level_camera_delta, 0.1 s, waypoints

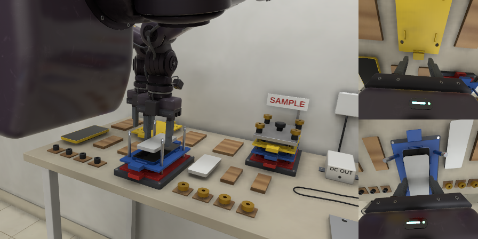R -43 269 730, 0 100 0, 89 0 -46, 55. L -109 300 949, 0 100 0, 89 0 -46, 52. Base. Camera 354, 2 28 96, 100 -6 0

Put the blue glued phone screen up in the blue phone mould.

R500500500501500500490 L500500500500500501500 B500500500
